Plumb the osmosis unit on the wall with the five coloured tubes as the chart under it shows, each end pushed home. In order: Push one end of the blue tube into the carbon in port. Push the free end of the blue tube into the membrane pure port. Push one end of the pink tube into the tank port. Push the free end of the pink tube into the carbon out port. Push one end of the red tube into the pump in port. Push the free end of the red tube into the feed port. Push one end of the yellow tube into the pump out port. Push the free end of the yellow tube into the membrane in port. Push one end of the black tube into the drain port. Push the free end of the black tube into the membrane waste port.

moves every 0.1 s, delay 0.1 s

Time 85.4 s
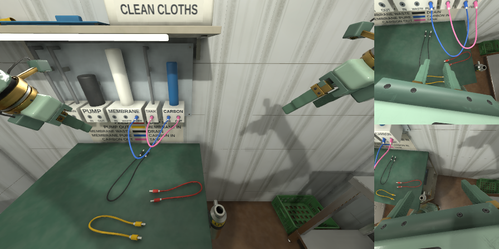C533 R578538326482584551594500534110e633535259 L426553325519584551594500465032e367538254 E500533

B500462500
B500460500
B500465501
B500473501
B500485500
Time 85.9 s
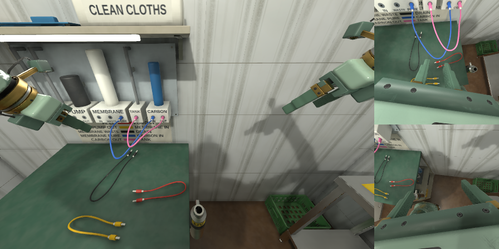C533 R578539326481584551594500534110e630535259 L426552325518584551594501466032e364538254 E500533

hold
hold
hold
hold
hold
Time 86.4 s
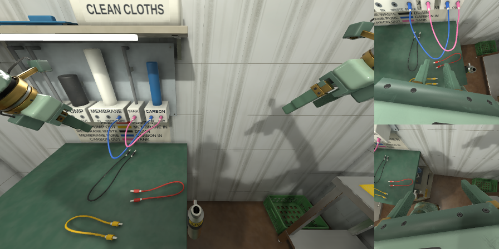C533 R578539326482584551594500534110e633535259 L426553325519584551594500466032e367538254 E500533

hold
hold
hold
hold
hold
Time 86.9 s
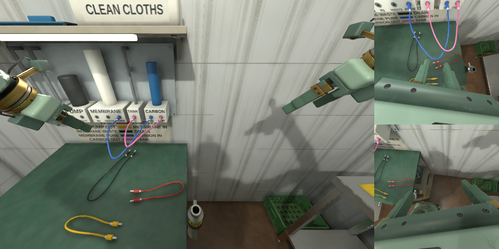C533 R578539326482584551594500534110e633535259 L426553325519584551594500466032e367538254 E500533

L504508501500493499500
L505520502501486499500
L502534503501480499500
L499545504501476498500
L497550505502474498500
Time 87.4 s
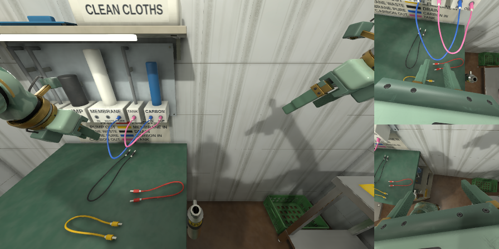C533 R578539326482584551594500534110e632535259 L427564327507583555599499489032e367539255 E500533

L496551504502473498500
L497551504502473498500
L497552504502473498500
L497550503502473498500
L497551503502473498500
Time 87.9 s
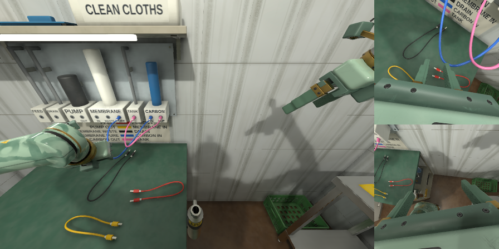C533 R578539326482584551594500534110e632535259 L425593330481581555592495540032e371547264 E500533

L496552503502473499500e519518528
L497549502502474499500
L498536501502480499500
L499524500502486500500
L500518500501490500500
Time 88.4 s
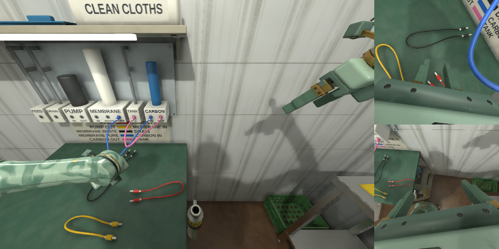C533 R578539326482584551594500534110e632535259 L423618331459580544565491575032e380557277 E500533

L500518501501491500500
L502518502501491499500e508531499
L506514503502492499500e511559486
L505510502502493500500e518575476
L500508500501492500500e523570472
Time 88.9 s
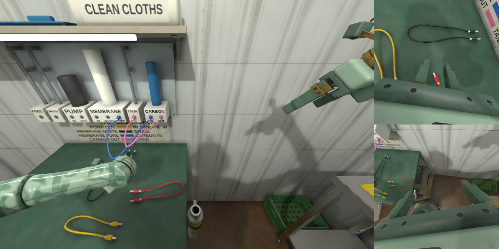C533 R578539326482584551594500534110e632535259 L425627332453579539552489585032e386573278 E500533

L498509499501491501500e527556476
L500508500502492501500e528542482
L503508500502493501500e528534486
L503508500501493501500e527527490
L504508500501492500500e525521492
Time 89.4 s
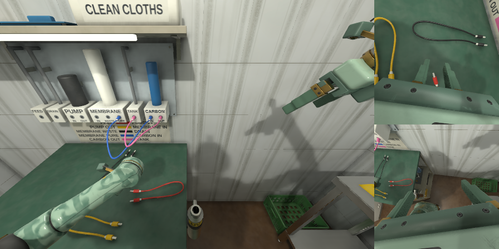C533 R578539326482584551594500534110e632535259 L426633332447579532538489592032e401602267 E500533

L513508501502488500500e548529491
L524509501503481501500e578535490
L529508498502479501500e582525493
L527503497501483501500e565510497
L518500499501490501500e539502500
